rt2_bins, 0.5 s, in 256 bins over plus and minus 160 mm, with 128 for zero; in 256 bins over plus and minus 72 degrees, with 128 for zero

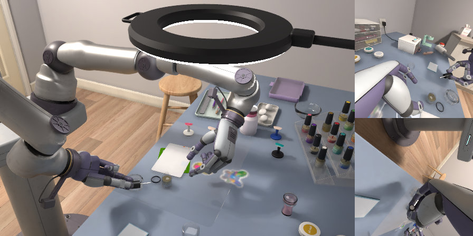R 539 73 71, 65 66 -38, -72 39 -57, 9, tips 16 38 136, 24 65 138, 6 62 137, -11 28 70. L 614 244 74, -50 -51 -71, -79 59 13, 24, tips 16 -19 136, 25 -83 138, 5 -36 98, -11 -31 88. Camera 1043 -270 641, -59 61 -53, 72 69 0

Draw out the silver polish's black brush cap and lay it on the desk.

0 126 119 122 141 153 105 255 128 128 128 128 128 128 128 128 128 128 128 128 128 128 128 128 128 128 197 128 128 128 128 128 128 128 128 128 128 128 128
